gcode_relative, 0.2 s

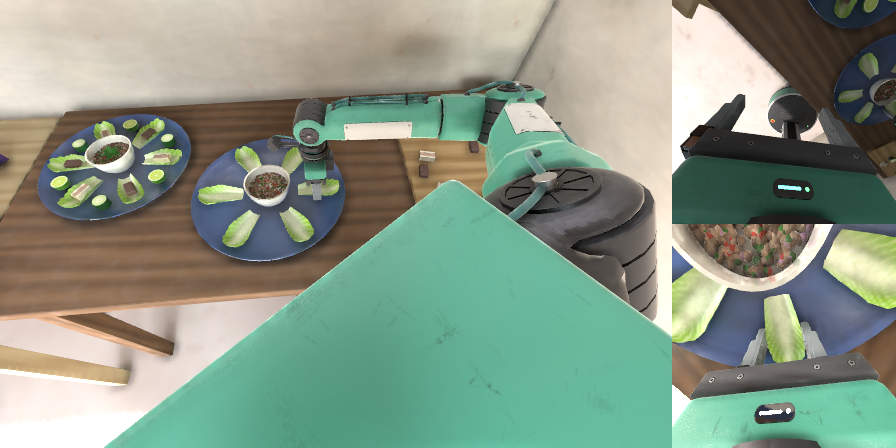R 524 -330 22, 0 0 -100, 82 -58 0, 49. L 609 203 350, 0 0 -100, 0 -100 0, 110. Head -40 58. Camera 108 -45 642, 40 -34 -85, -64 -77 0

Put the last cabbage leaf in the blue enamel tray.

T1 G91 G1 X0.0 Y0.0 Z0.0 A0.0 B0.0 C0.0 S61.8
